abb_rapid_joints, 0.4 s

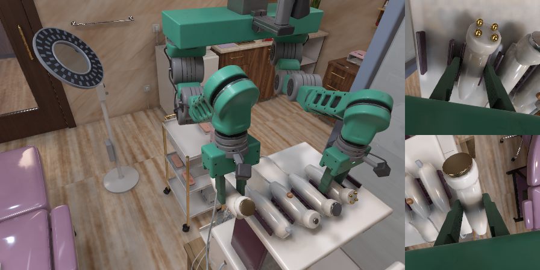R joints 13 31 88 9 112 161 -83, 559 -354 1443, 20 0 -98, 0 -100 0, 37. L joints -26 63 34 19 113 155 -37, 588 -55 1374, 1 0 -100, 6 -100 0, 46. Torso joints 519. Base. Camera 851 -573 1901, -71 34 -62, 41 91 3
T_ROB_R: MoveAbsJ [13.0,31.3,88.2,8.9,111.8,160.5,-82.8], vmax, fine, tool0;
T_ROB_R: g_MoveTo 37.3;
T_ROB_L: MoveAbsJ [-26.3,63.1,34.2,18.6,113.5,155.3,-36.8], vmax, fine, tool0;
T_ROB_L: g_MoveTo 46.1;
Set_torso [519.2];
Set_base [0.0,0.0,0.0];

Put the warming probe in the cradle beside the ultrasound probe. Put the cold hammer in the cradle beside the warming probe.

T_ROB_R: MoveAbsJ [10.0,29.9,90.0,8.8,110.5,161.4,-81.3], vmax, fine, tool0;
T_ROB_R: g_MoveTo 19.5;
T_ROB_L: MoveAbsJ [-26.9,59.2,42.2,18.0,110.1,157.1,-38.7], vmax, fine, tool0;
T_ROB_L: g_MoveTo 51.0;
